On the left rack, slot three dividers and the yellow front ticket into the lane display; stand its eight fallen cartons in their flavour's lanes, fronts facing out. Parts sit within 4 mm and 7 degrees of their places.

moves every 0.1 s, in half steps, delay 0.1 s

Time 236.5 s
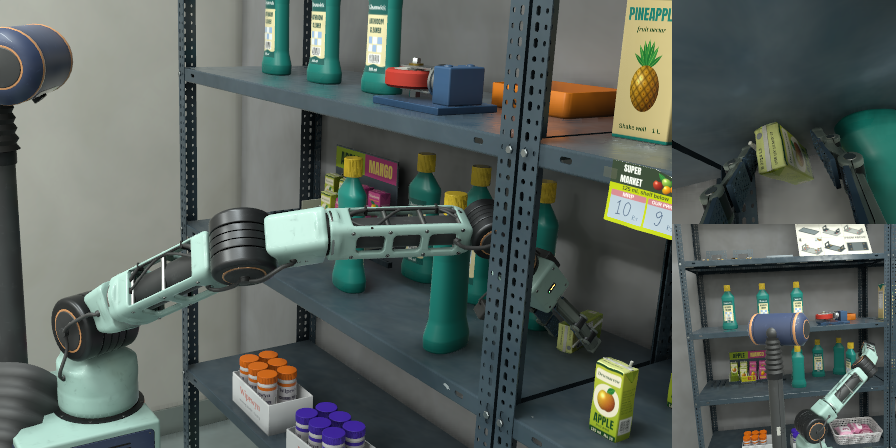C515 R601623576560570539445501583065e473582538

hold
hold
hold
R500500500
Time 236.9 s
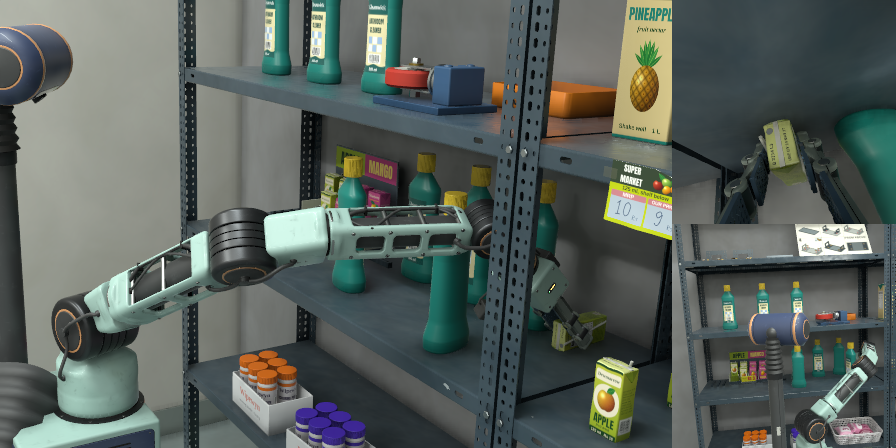C515 R601623576560570539445501583033e473582538

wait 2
Re504516490
Re507530480
Re509536476
Re511540476
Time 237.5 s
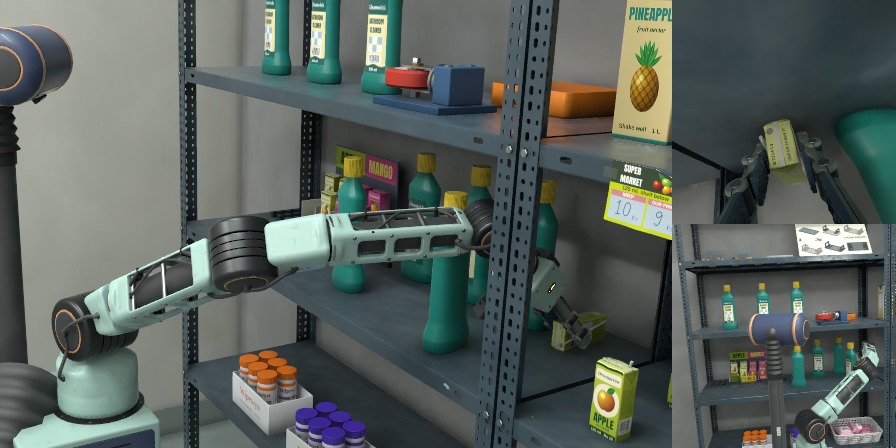C515 R601623576559570539445501583033e474587535

Re511544478
Re513548481
R502502498e515548487
Re516550491
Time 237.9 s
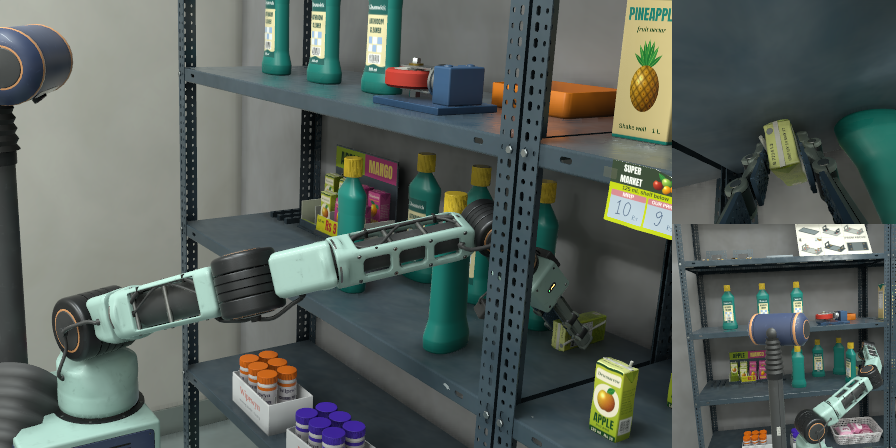C515 R601623576559570539445501583033e476597531

R500502500e516550493
Re518552497
Re520554503
Re520554507
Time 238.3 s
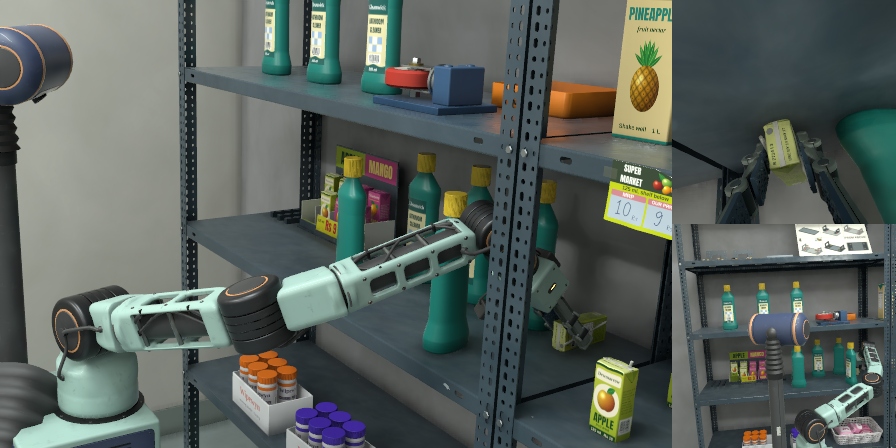C515 R601623576560570539445501583033e480608530

R502504502e521552513
Re521550517
hold
Re508510506
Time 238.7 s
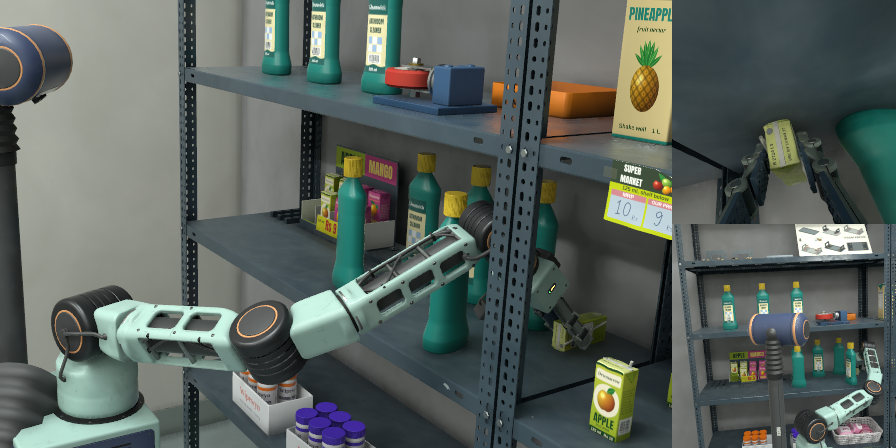C515 R601622576560570539445501583033e484617533

hold
R500504502
hold
R500502500
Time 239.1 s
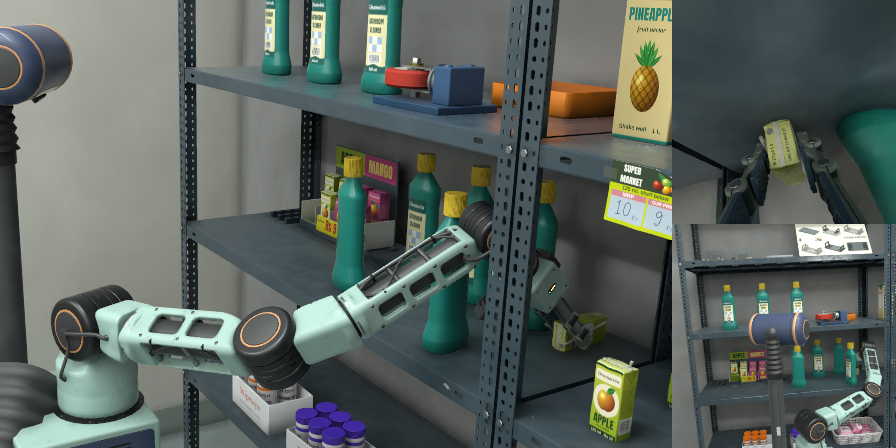C515 R601622576560570539445501583033e484617533

R496492498498498502500
R488478493496496500500
R471464481490494496500
R454460462484492493500
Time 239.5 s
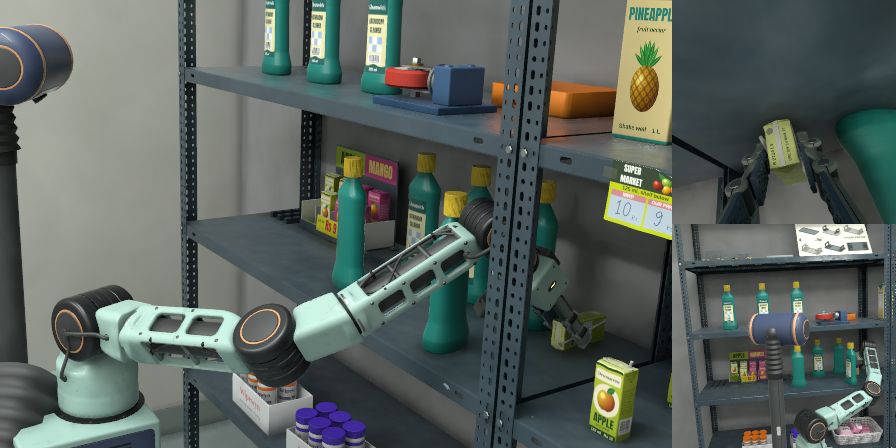C515 R599620575559571539443503582032e482615531

R432462447482488493500
R419468440480486493500
R411472436478486493500
R409476438476484493500
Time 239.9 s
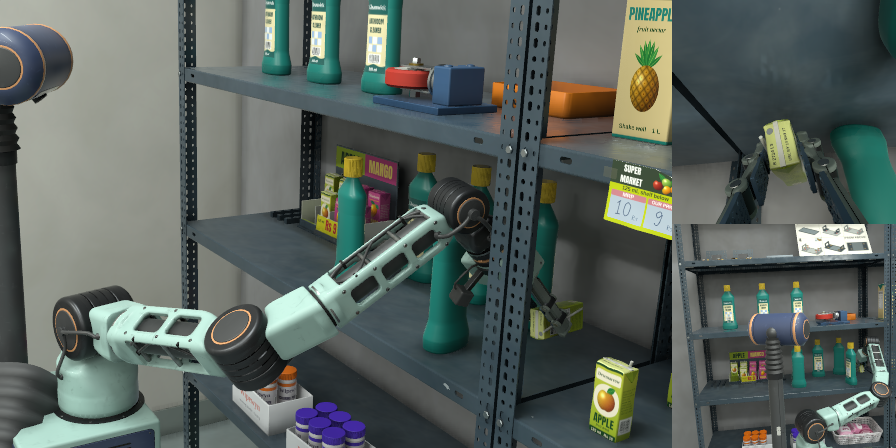C515 R584613563560572533437518576032e470612517

R407480438474484493500e419478436
R405484441474482495500
R402486447472480497500
R400486449468480497500
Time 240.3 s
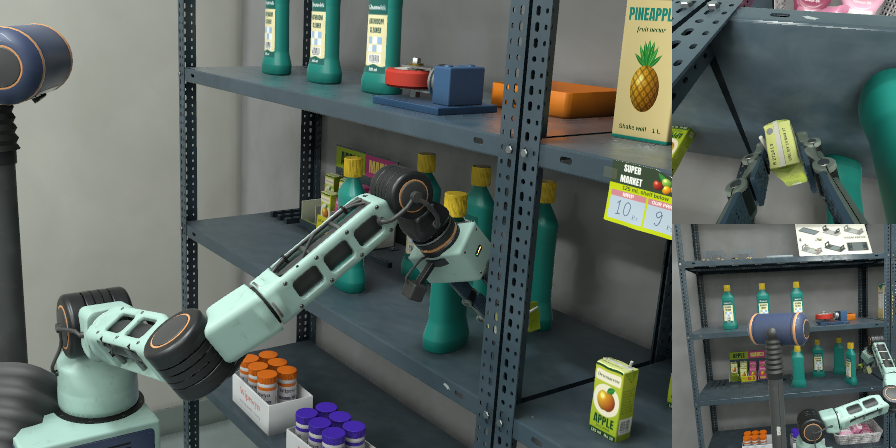C515 R564609550561575526430535563032e452609504

R402486459468480497500e416470466
R405490472468478497500
R410490494470476499500
R415490518470476499500
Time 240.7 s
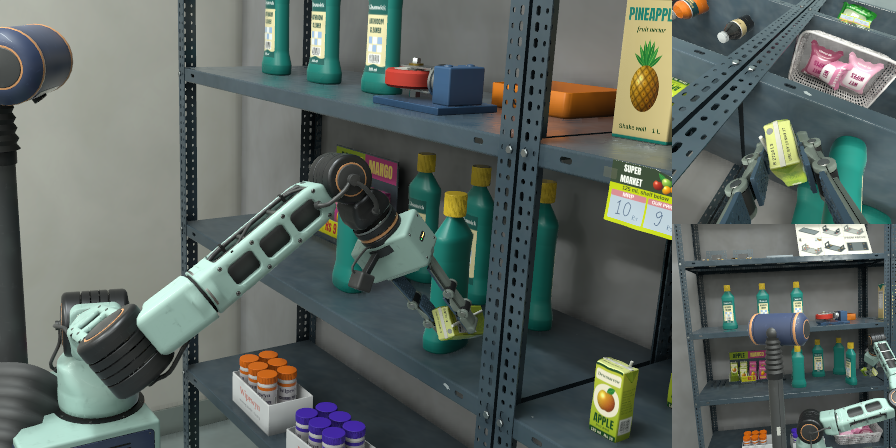C515 R541607542561578516423552538032e435604498

R422488546470474499500
R429488567472472499500e462454506
R438490585474472499500
R445492596474474499500
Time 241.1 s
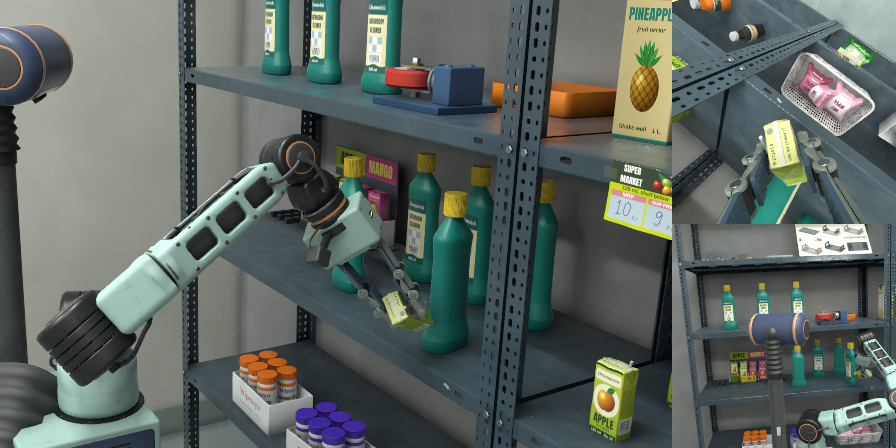C515 R527605553560580510420558514032e427596499

R451494602474472499500e515456523
R455494604474472499500e527456527
R457496604474474499500e530450533
R457498604474474499500e532446542
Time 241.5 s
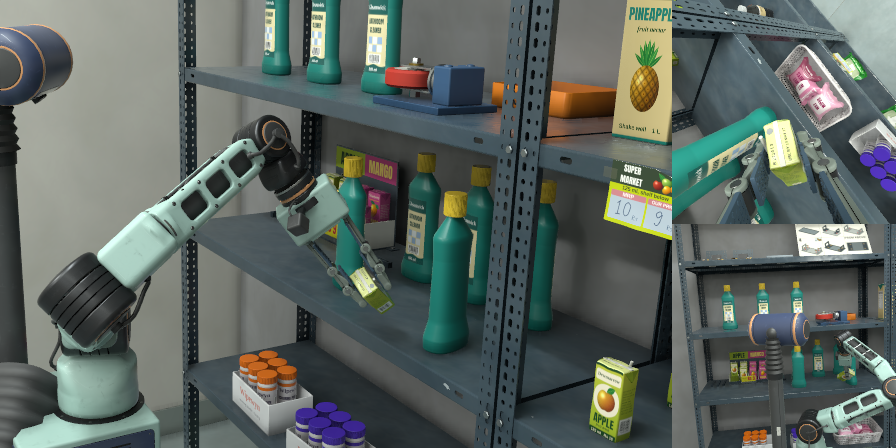C515 R516604574560580505421560485032e431585505

R457496604476474497500e532444548
R457496604476474497500e533440556
R457496604474474499500e533436566
R459496604474474499500e531436574
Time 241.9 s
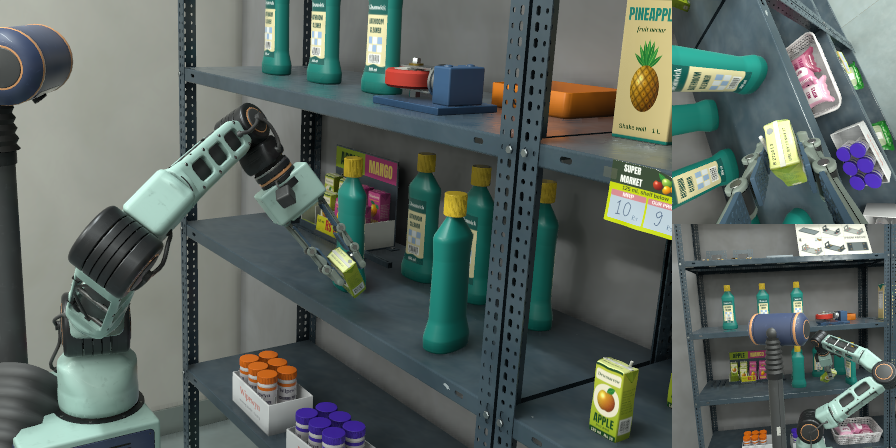C515 R506604597561579501428556459032e438571517

R459496604476474497500e526438581
R459496604476476497500e528442587
R459498604476476499500e530446595
R461498606474474499500e515446603
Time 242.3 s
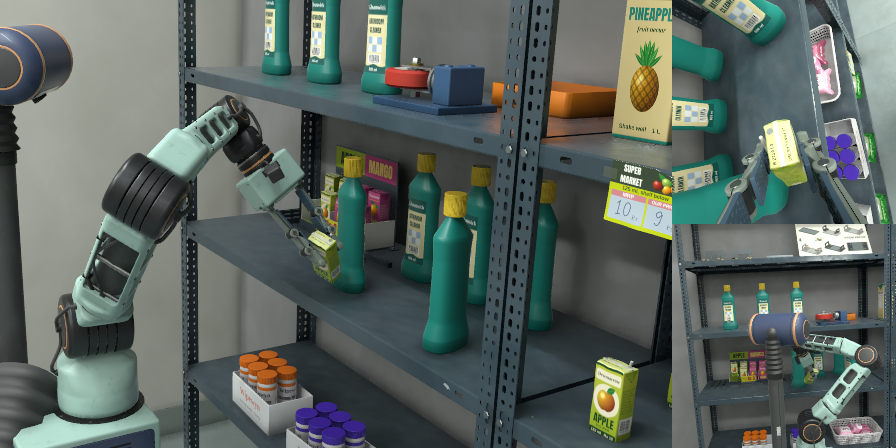C515 R496603622563578496440545434032e444558537

R465498604474476497500
R469500607476476497500
R477502611476476497500
R485504603478478497500
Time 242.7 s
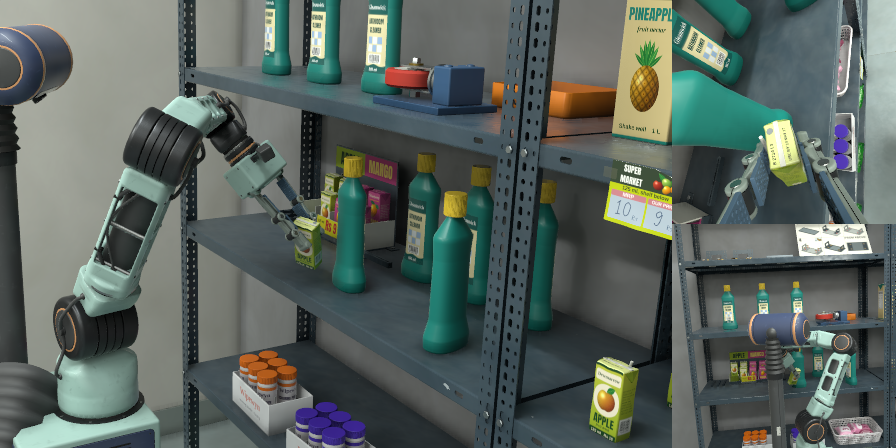C515 R490603642565576492452533419032e439546563

R491502574484484497500
R496500544492490498500
R500502532494492500500
R500504532494492500500
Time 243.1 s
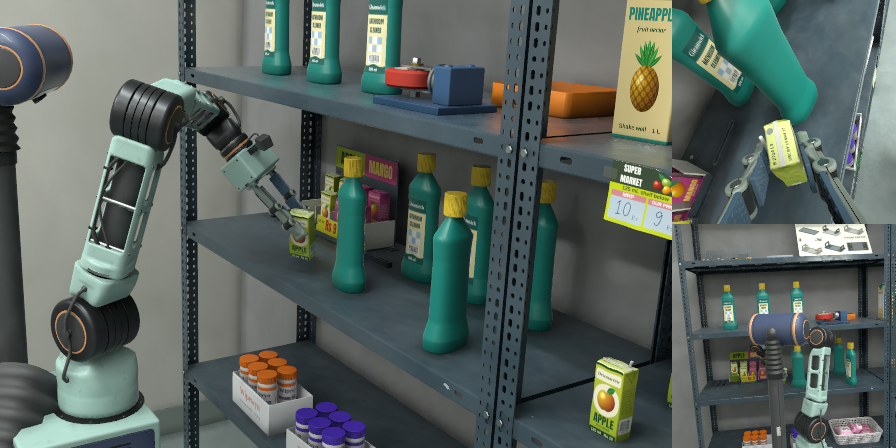C515 R488604657567573490461524411032e430541578

R499504532494492498500
R498506532492492500500
R498502536492492500500e466496544
R498498546492492498500e534510538
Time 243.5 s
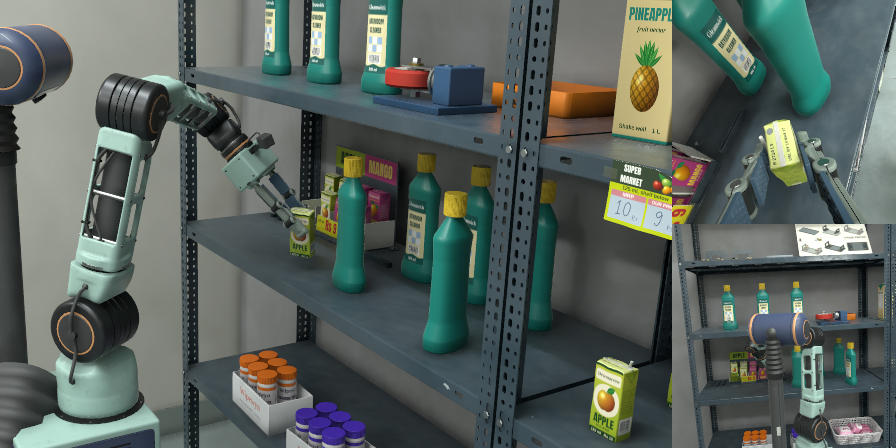C515 R488605665568572490467518408032e423540587

R497502554490490498500e584524540
R501510558488490497500e586530550
R499510564486488497500
R501518574484488499500
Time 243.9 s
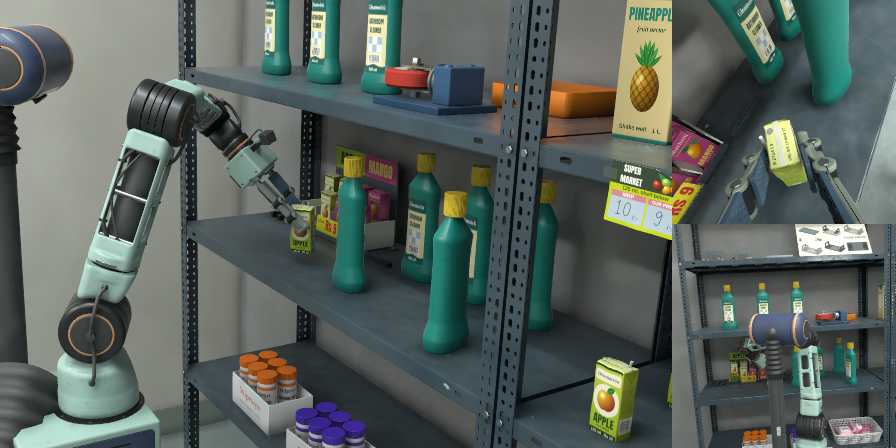C515 R487605675570570489473512404032e440546598

R503524574484488503500
R501522558488492503500
R502516534494494504500
R501514514
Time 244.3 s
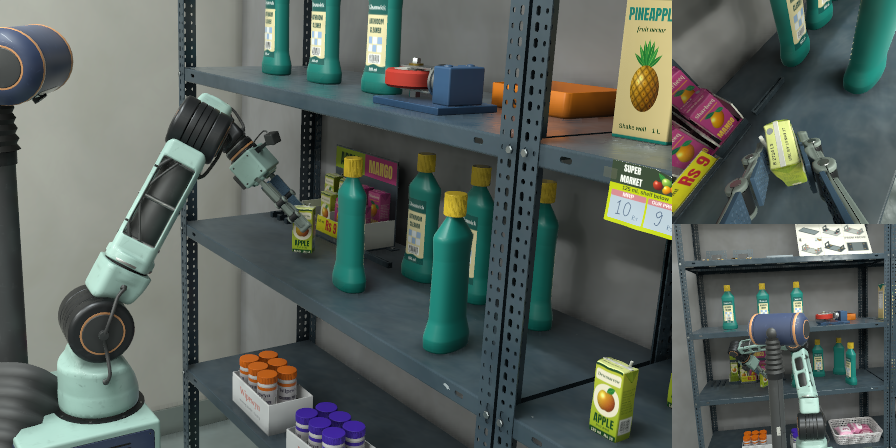C515 R488610689569571486479501402032e448554612

R502512502
hold
hold
hold
